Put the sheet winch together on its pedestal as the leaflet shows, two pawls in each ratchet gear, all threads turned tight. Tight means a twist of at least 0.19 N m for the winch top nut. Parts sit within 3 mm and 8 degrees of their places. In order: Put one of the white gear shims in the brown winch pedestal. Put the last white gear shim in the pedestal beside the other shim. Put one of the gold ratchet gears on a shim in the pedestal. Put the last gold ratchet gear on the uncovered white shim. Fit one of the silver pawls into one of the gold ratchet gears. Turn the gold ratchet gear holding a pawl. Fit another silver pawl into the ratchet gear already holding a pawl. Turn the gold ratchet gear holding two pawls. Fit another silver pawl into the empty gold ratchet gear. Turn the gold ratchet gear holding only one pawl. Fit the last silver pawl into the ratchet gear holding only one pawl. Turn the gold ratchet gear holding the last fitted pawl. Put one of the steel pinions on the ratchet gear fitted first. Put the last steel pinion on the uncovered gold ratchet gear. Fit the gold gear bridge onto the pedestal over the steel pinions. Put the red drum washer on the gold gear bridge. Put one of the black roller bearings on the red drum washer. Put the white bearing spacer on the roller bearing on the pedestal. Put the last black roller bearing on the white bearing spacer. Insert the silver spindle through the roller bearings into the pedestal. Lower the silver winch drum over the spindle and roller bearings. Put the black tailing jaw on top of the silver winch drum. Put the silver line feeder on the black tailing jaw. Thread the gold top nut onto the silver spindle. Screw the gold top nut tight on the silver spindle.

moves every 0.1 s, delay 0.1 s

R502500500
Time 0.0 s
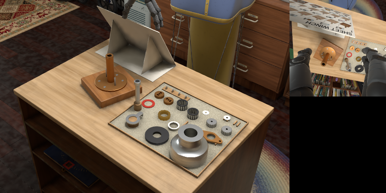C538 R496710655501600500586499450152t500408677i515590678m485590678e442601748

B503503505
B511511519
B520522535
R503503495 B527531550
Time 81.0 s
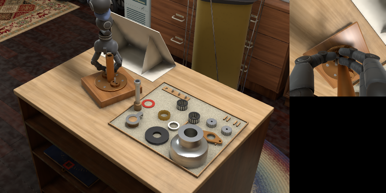C538 R454775647500600500600500497005t500485659i515512659m485513660e412638731

hold
hold
hold
Rm500499500
Rt500499500m500499500
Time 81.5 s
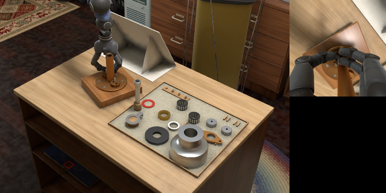C538 R454775647500600500600500497005t500485659i515512659m485513660e412638731

Rt500498500i500502500m500502500
Rt500497500i500503500m500503500
Rt500495500i500505500m500506500
Rt500488500i500513501m500513500
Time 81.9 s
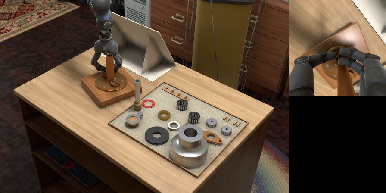C538 R454775647500600500600500497009t500483659i515514659m485515661e412638731

Rt500483500i500518500m500517499
Ri500515500
Rm500508500
hold
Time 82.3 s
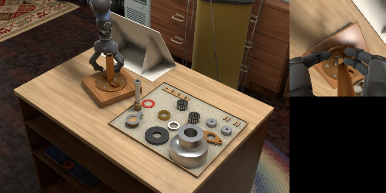C538 R454775647500600500600500497042t500467659i515531660m485531660e412638731

R501499500
R501496500
R499494501500498500500
R494494501500494500500
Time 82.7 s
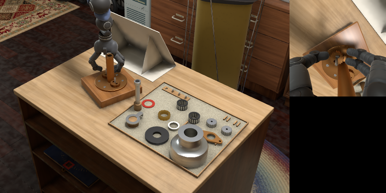C538 R454774647500600500600500498045t500465659i515533660m485533660e412638732

R487495501500489500500
R481497502500485500500e498497511
R477500502500483500500e499496510
R477500502500482500500
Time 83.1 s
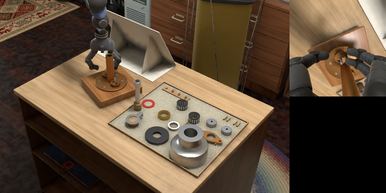C538 R447772647500600500599500516045t500465659i515533660m485533660e411636736

R479501501500483500500
R481503501500485500500
R487508502500489501500
R494512501
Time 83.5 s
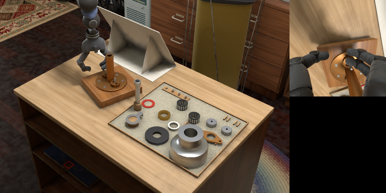C538 R438774647501600500592499539046t500465659i515533660m485533660e411637738

R500513501
R502511500500500500500
R503507500
R505503498e501509500
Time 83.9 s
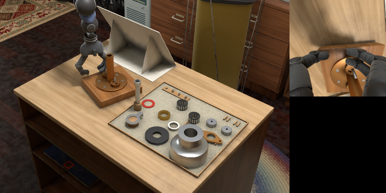C538 R437779647501600501591499541045t500465659i515533660m485533660e411638736

R507501497e500508500
R506501496
hold
Rm500503502
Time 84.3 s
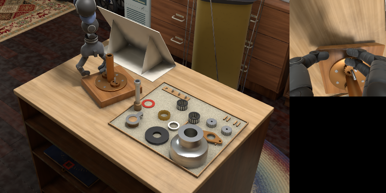C538 R438779647501600500591499542044t500465659i515533660m485531659e411640737

R506500497m500504502
R508500500
R509500501m500505502
R510500501m500506502
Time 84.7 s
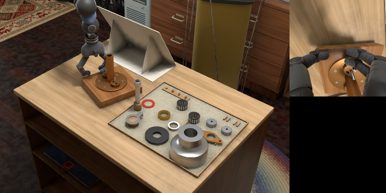C538 R439779648501600500590499543044t500465659i515533660m485530659e411640737

R510500502m500505502
R511500501m500505502
R511500500m500505502
R511500499
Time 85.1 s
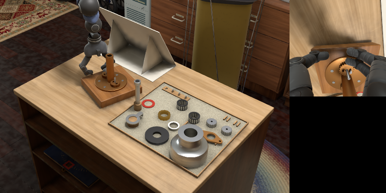C538 R443779649501600500591499542046t500465659i515533660m485535661e411640737

R510500499
R510500498m500499500
R510500498m500498500
R509500497m500497499
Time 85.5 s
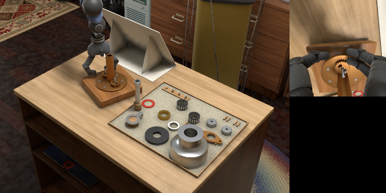C538 R446779649501600500591499542048t500465659i515533660m485537662e411641735

R508500496m500497499
R508499495m500496499
R507499494
R506500494m500496499
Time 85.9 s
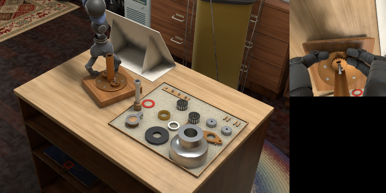C538 R450779647500600500591500541047t500465659i515533660m485536661e412641732

R504500495m500496498
Rm500495498
hold
Rm500495498
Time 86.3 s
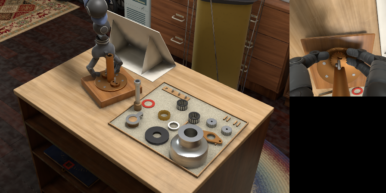C538 R451779645500600500591500541046t500465659i515533660m485535661e412641730

R501500501m500494498
R503500502
R504498502m500494498
R505494503e499495503
